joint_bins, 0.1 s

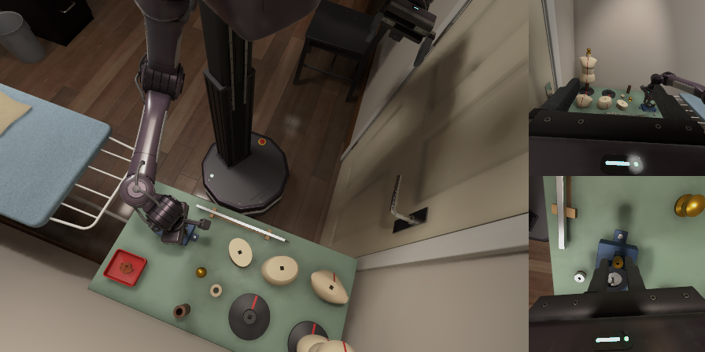R joints -17 7 44 88 -60 -71 149, 259 -456 65, 0 0 -100, 73 -68 0, 24. L joints -38 29 38 140 -65 30 -135, 326 150 483, 40 -91 -7, -91 -41 10, 110. Torso joints 931. Base. Camera 500 -417 886, -26 31 -92, 63 77 8

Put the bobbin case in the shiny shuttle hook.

130 126 132 129 122 125 128 55 128 128 128 128 128 128 128 255 128 128 128 128
